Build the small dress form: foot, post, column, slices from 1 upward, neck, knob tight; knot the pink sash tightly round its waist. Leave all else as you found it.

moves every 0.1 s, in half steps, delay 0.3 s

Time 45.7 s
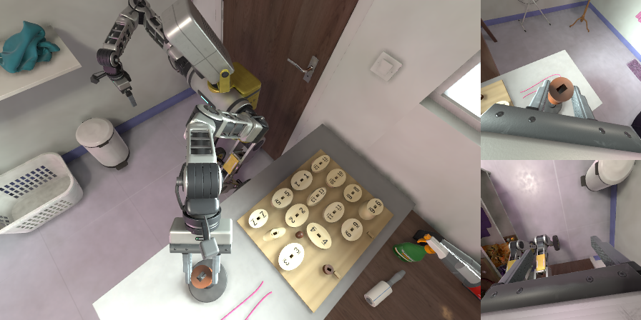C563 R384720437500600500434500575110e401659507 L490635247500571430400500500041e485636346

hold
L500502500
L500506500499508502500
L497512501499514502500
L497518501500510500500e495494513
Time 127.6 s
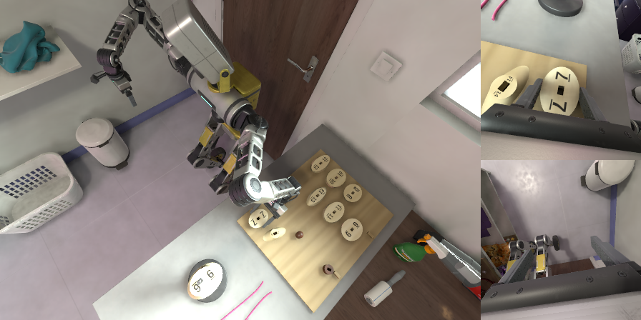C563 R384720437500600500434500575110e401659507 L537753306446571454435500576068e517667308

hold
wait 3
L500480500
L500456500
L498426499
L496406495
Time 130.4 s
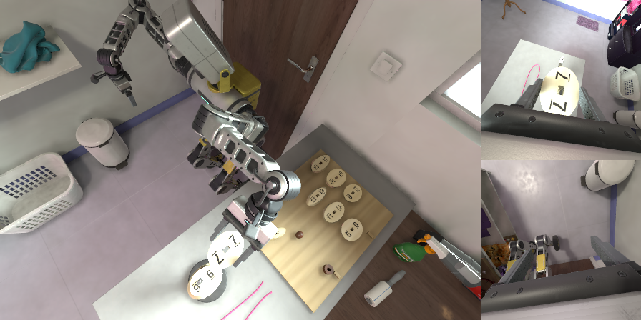C563 R384720437500600500434500575110e401659507 L500646261451571450428500570068e489633345

L477510470
L494506490500500500500
hold
hold
hold
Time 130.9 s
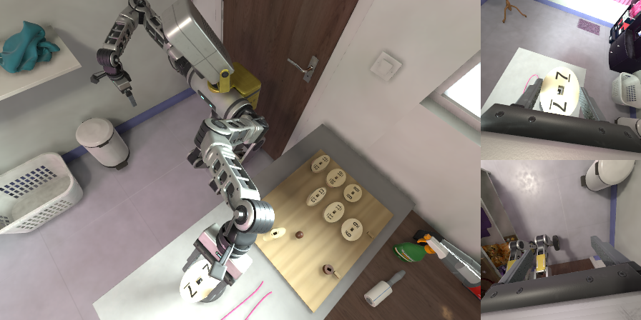C563 R384720437500600500434500575110e401659507 L487648246451571449428500569068e491638336

hold
L501500498
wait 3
L498506499502508496500
L495512497504514493500
L495522497503510495500
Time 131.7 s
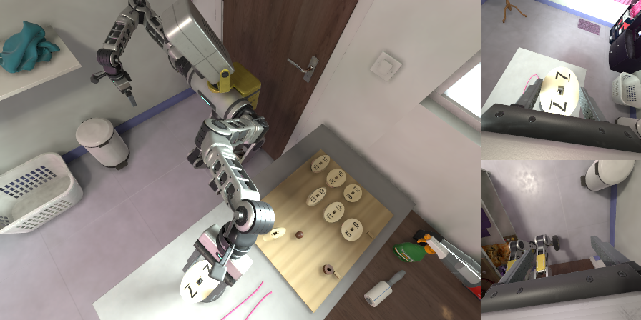C563 R384720437500600500434500575110e401659507 L488648246451571449428500569068e491639336

L497526501
L499526502
L500524500
L500516500500502500500
hold
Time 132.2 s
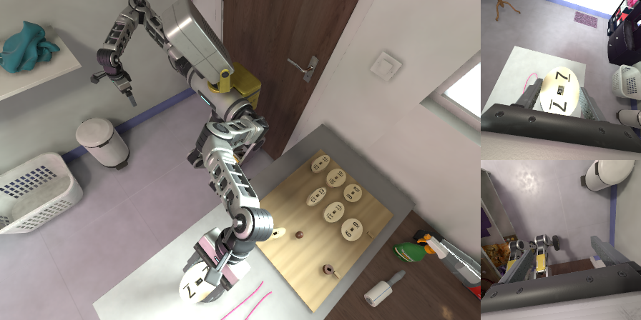C563 R384720437500600500434500575110e401659507 L487653246450573453432501574068e491640335

hold
hold
hold
L500526500
L500558500
L498586499
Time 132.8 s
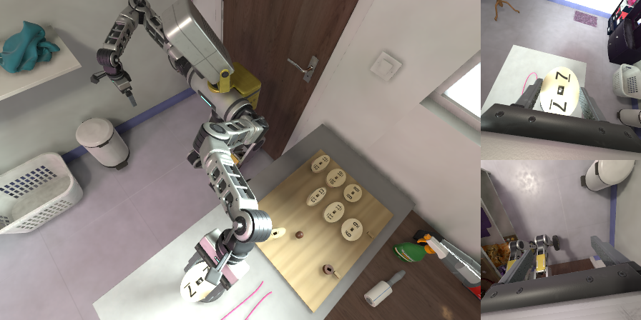C563 R384720437500600500434500575110e401659507 L487656246450573454433501574068e490641335

L500600500
L500606500
L500600500
L500578500
L502552501
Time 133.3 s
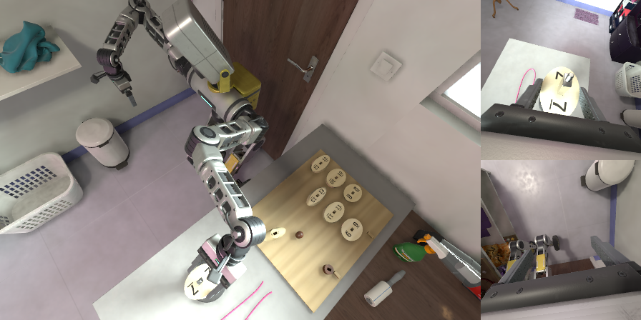C563 R384720437500600500434500575110e401659507 L487678246450573453433501574068e482648335

L502526501e497504501
L500508500
hold
hold
L500502500501500498516
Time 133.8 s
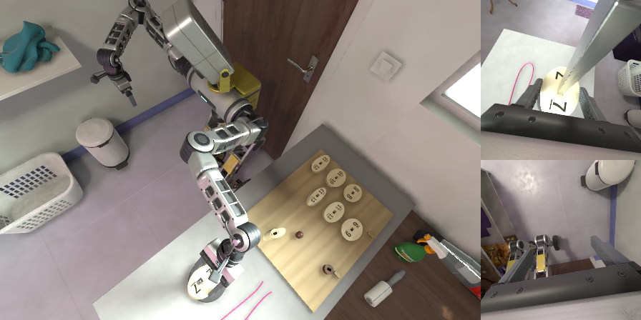C563 R384720438500600500434500575110e401659507 L487690246450573453433501574068e479652334

hold
hold
hold
L502496501
L512480511
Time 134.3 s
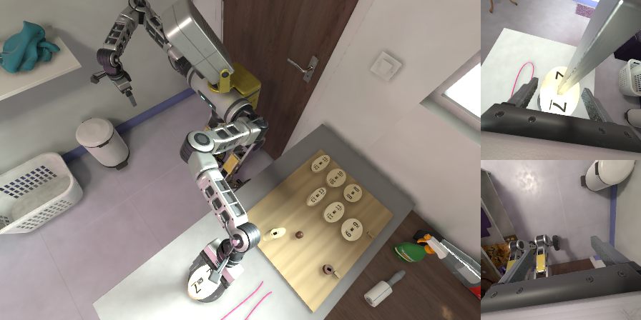C563 R384720437500600500434500575110e401659507 L487691246450573454433502574084e479653334

L529464526
L558466550499496502500
L582482569499492502500
L599502569500476500500
L606520561502458501500
L606530552502446501500
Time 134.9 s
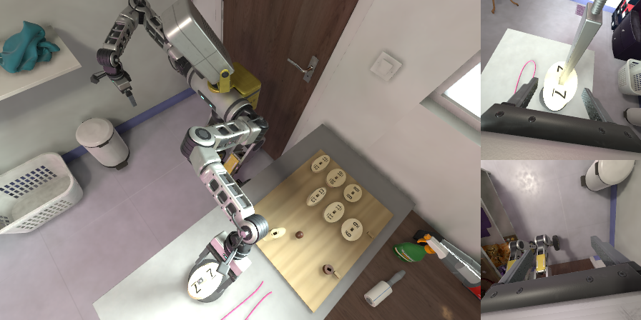C563 R384720437500600500434500575110e401659507 L496685254451573452431502573084e480647338

L609536547502440501500
L609538547502438501500e488512501
L610540548500438500500e493512496
L612538549500438500500
L612538549501436498500
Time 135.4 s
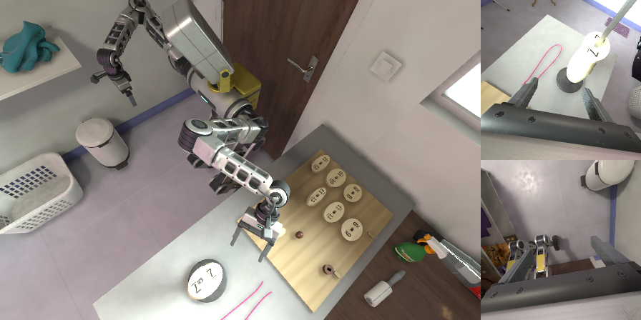C563 R384720437500600500434500575110e401659507 L522690268471572437409500542084e477647342

L611538550501436498500
L610538552500438500500
L609536554500438500500e517522462
L609536556501438498500e523524460
L608538557501438498500e530528455
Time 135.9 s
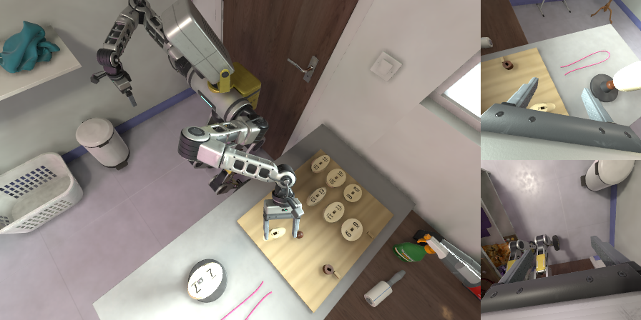C563 R384720437500600500434500575110e401659507 L554701282514572432402500480084e478654335

L608538557501438498500e536530451
L608536557499438497500e543530450
L605536558499438497500e552530450
L604536560500438500500e561528451
L602536559500438500500e570522455
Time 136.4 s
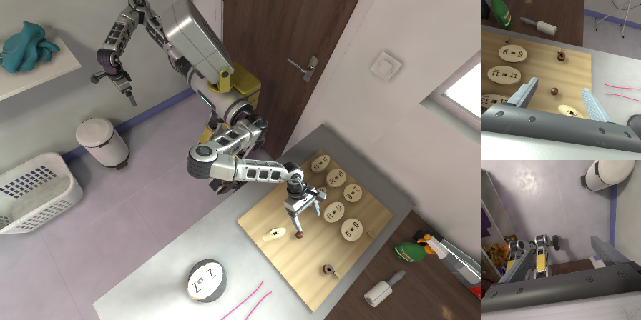C563 R384720437500600500434500575110e401659507 L584711298549572451429500429084e487661322

L602538559501438498500e577522459
L601538561501438498500e584522462
L600536560501438498500
L598536559501440498503
L598536559501440498500
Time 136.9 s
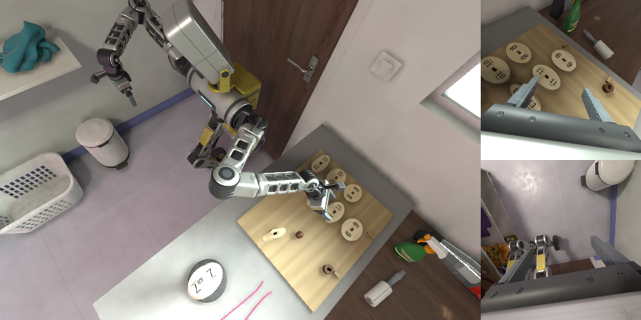C563 R384720437500600500434500575110e401659507 L612721314568572486480500402084e507667310

L597538561498438499500
L593538559498438499500
L590534557501440498500
L574526549501450498500
L553520536499464497500
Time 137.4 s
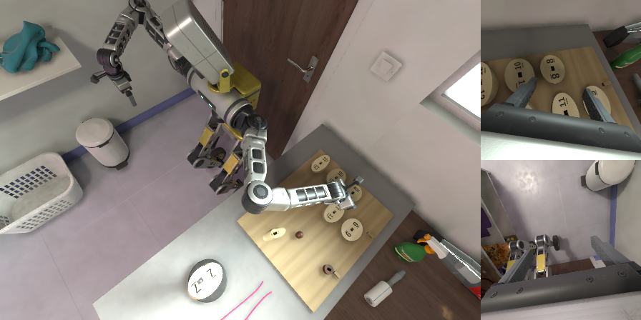C563 R384720437500600500434500575110e401659507 L639731331565571526537500407087e536683305

L528512519498480499500
hold
hold
hold
hold
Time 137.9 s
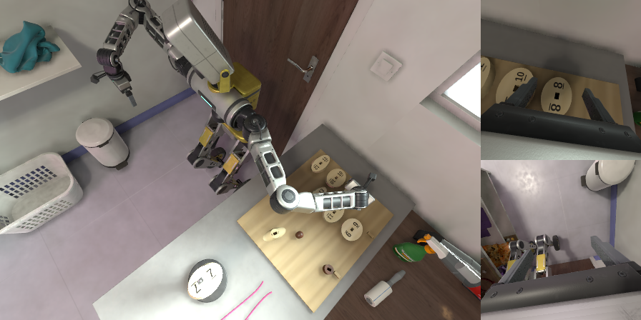C563 R384720437500600500434500575110e401659507 L653737340553571547566501425087e553690309

hold
L500522500
L501544498
L503556499
L502556501
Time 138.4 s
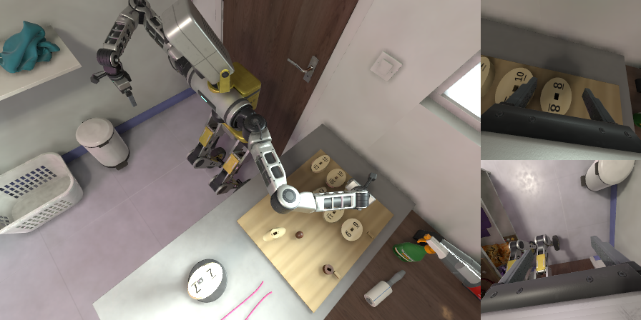C563 R384720437500600500434500575110e401659507 L653738340553571547566500425087e553691309

L500550500
L500538500
L500520500
L500506500500500500460
L498502499500500500460
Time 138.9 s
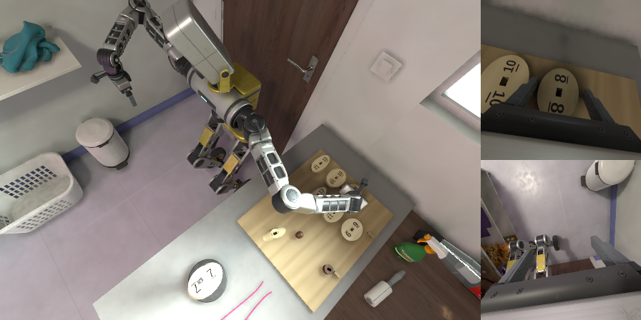C563 R384720437500600500434500575110e401659507 L654751340553571547566500425087e555693310

L497500501500500500460
L497500501500500500490
L500500500500500500490
L500500500500500500490
hold
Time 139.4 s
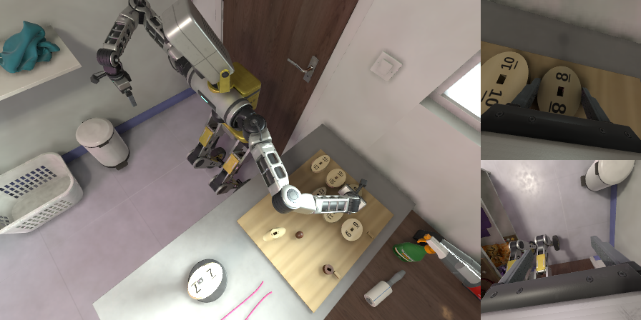C563 R384720437500600500434500575110e401659507 L653753340553571547566500425076e555694310

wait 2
L500478500
L500452500
L498422499500502500500
L490402493500508500500
L462404474500524500500
L433414455500542500500e400460476
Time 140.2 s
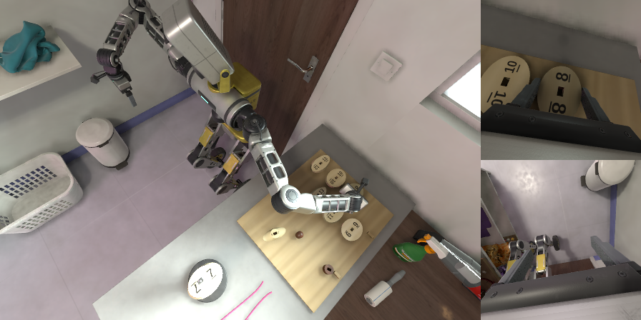C563 R384720437500600500434500575110e401659507 L653746340553571547566500425076e553691309

L416424441500554500500
L408432437500558500500
L406436438503558499500
L404436437503558499500
L403438435502560501500
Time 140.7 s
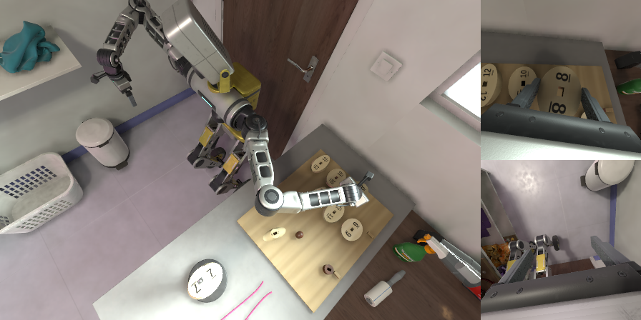C563 R384720437500600500434500575110e401659507 L638722329566571525537499407076e527678305

L401438434502560501500
L400438433500560500500
L398438432500560500500
L397438434502560501500
L397438434502560501500
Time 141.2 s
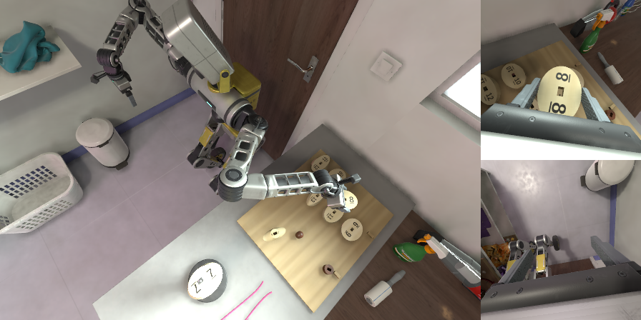C563 R384720437500600500434500575110e401659507 L611705312570570487482500402076e499660316

L397438434502560501500
L394438435502562501500
L392438435502562501500
L391438437502560501500
L391438437502560501500
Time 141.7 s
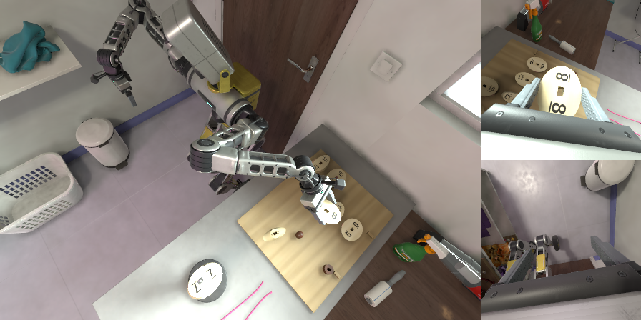C563 R384720437500600500434500575110e401659507 L586689297556570455437500422076e484651330

L391438437502560501500
L391438440502560501500
L391438442499560502500
L388436443499560502500
L388436443500562500500
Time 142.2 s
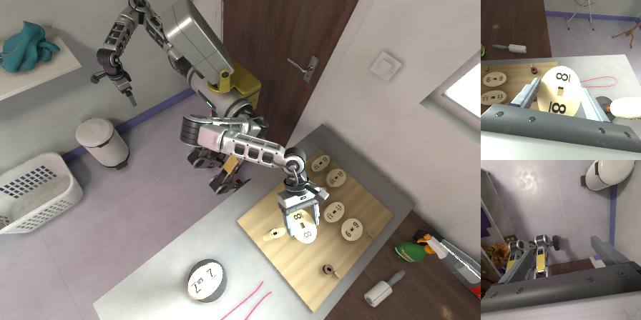C563 R384720437500600500434500575110e401659507 L554670278519571432404501473076e479641347

L389438445502562501500
L391442446501560503500
L387448444499556502500
L384462441499552502500
L384486441500544500500
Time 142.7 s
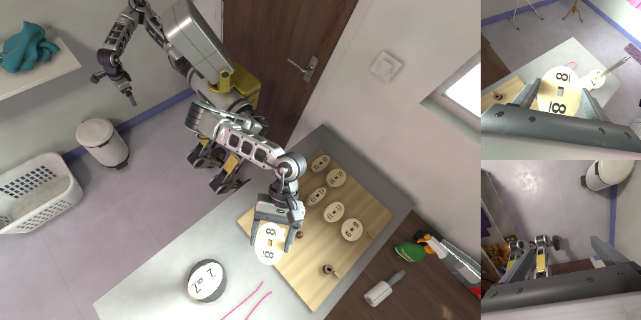C563 R384720437500600500434500575110e401659507 L527654265484571431403501524076e484635349

L388508443500534500500
L407516450501524503500
L433516464501516503500
L465512480
hold
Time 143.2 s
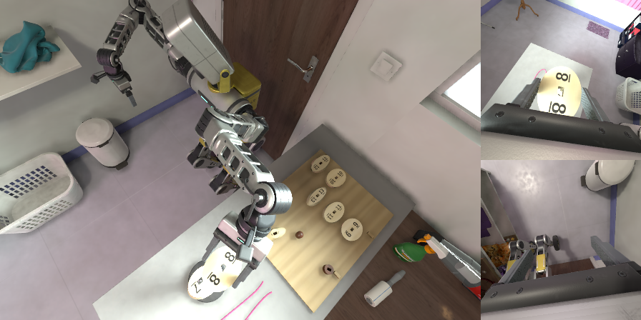C563 R384720437500600500434500575110e401659507 L494646249455571446424501565076e492635339

hold
L503502499500500500500
L501502498
hold
hold
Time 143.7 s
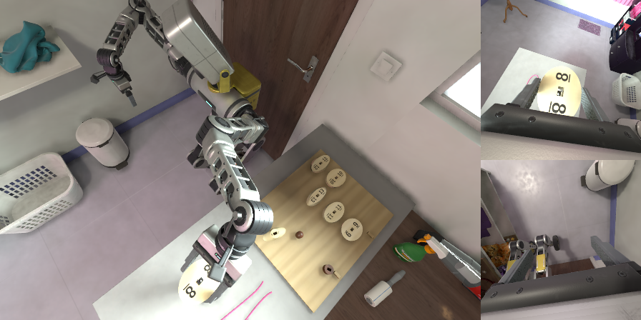C563 R384720437500600500434500575110e401659507 L487648246452571448427500568076e492637337

L498506499500508500500
L494514499500514500500
L496522500500512500500
L497526501e494500504
L500526500
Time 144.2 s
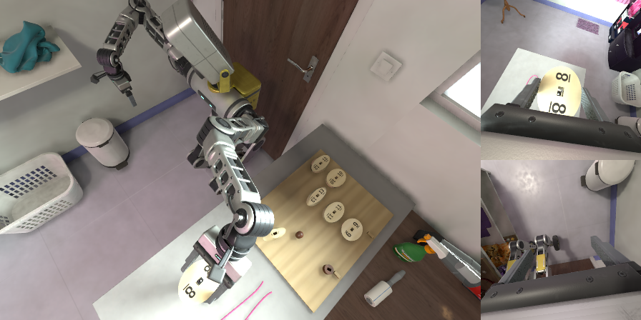C563 R384720438500600500434500575110e401659507 L487649246450571450430500571076e493637337

L500522500
L500516500
L500506500501500498500
hold
hold
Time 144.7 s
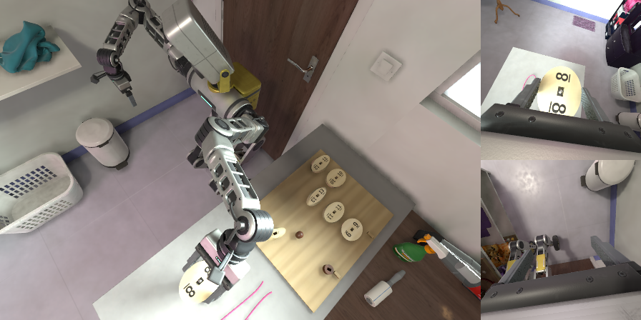C563 R384720437500600500434500575110e401659507 L486656246448571452433500574076e491638337

L500524500
L500550500
L498576499
L498590499
L500596500
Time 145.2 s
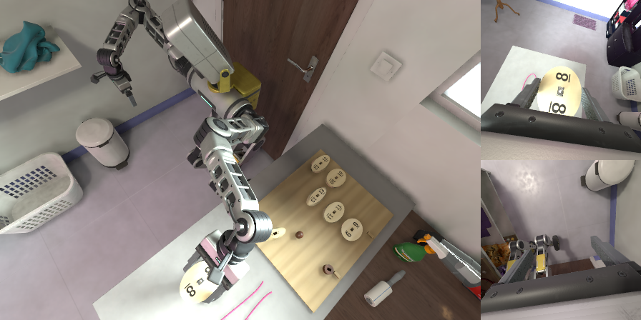C563 R384720438500600500434500575110e401659507 L487659246448571452432500574076e491638337

L500590500
L500568500
L500544500
L500522500
hold
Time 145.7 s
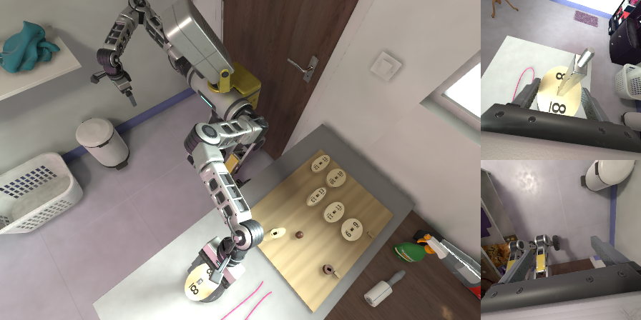C563 R384720437500600500434500575110e401659507 L486684245448571452433500574076e483646336

hold
hold
L500502500500500500516
hold
hold
hold
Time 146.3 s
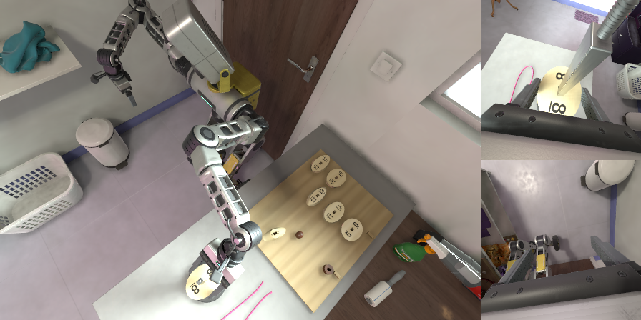C563 R384720438500600500434500575110e401659507 L486687245448571452433501574076e482647336

L507488508
L518470518
L542466537500498500500
L571478559500496500500
L589506563500482500500e503472529
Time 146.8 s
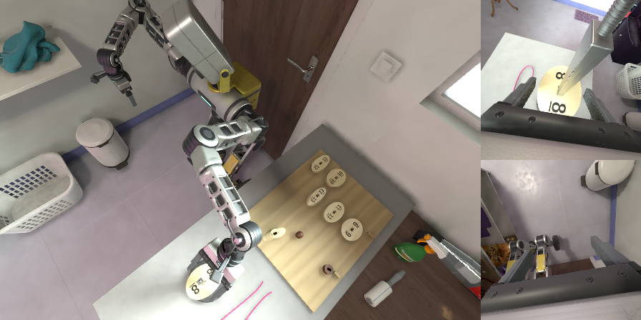C563 R384720437500600500434500575110e401659507 L487686246448571452433501574092e482647336

L593540547502464501500
L588566529502448501500
L584580516501440498500
L581582512501438498500
L579582512500440500500
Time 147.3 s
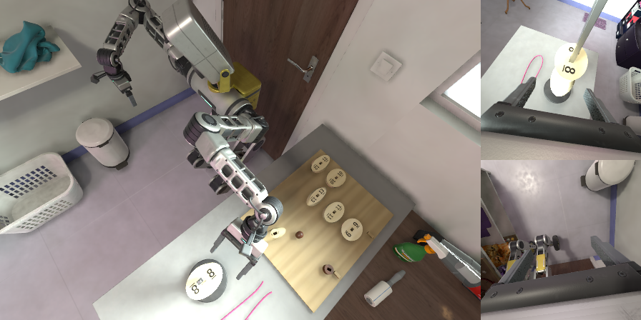C563 R384720438500600500434500575110e401659507 L505685259455571445423500563092e482641343

L580582514500440500500
L581582517501438498500e479550485
L580578519501438498500e487548482
L584572521500438500500
L590564521500440500500
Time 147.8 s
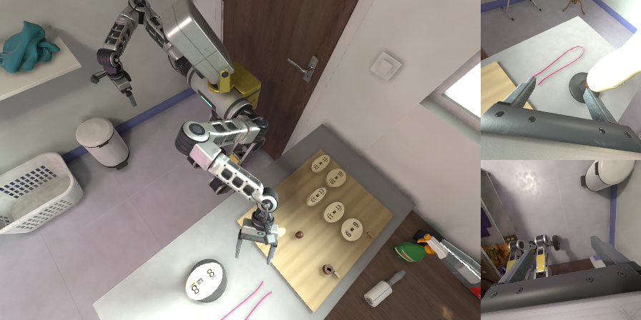C563 R384720437500600500434500575110e401659507 L530709263495571429400500507092e473654340

L595552524500440500500
L599538526500440500500e522514466
L604524529501440498500e537494463
L609516533501440498500e551484458
L609512533500438500500
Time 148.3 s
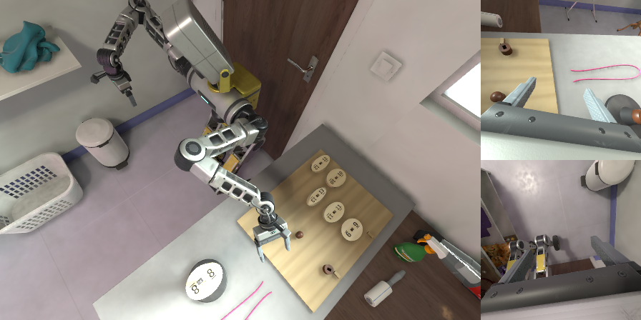C563 R384720437500600500434500575110e401659507 L554726269534571438413500451092e475665332

L606512534500440500500
L601510531500444500500e563500456
L597510530500446500500e543554452
L601510531500442500500e535598448
L605510536500440500500e552614448
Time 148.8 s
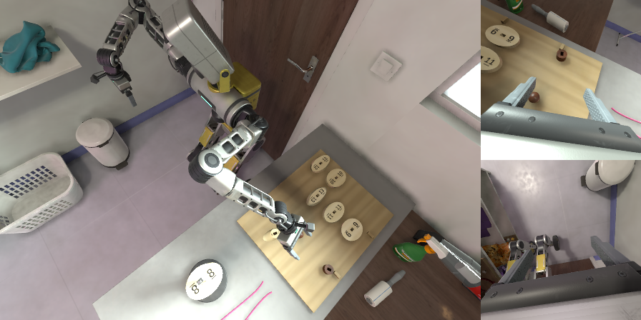C563 R384720437500600500434500575110e401659507 L583730278562571466452500412092e491660320

L606510539500438500500e573600454
L604510538498438499500
L603510537498438499500
L601510536498438499503
L601512536498440499500
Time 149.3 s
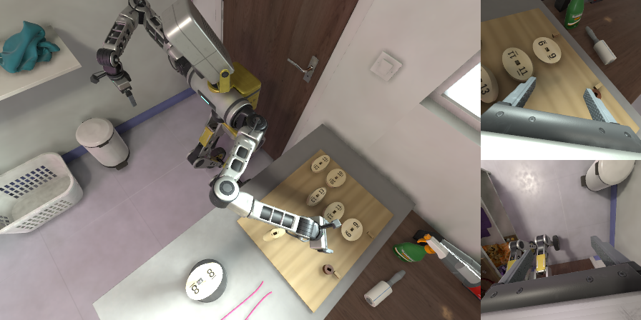C563 R384720437500600500434500575110e401659507 L611733287570571504505501400092e508686307

L594512532500444500500
L576510528500452500500
L555506519498466499500
L528502507498484499500
hold
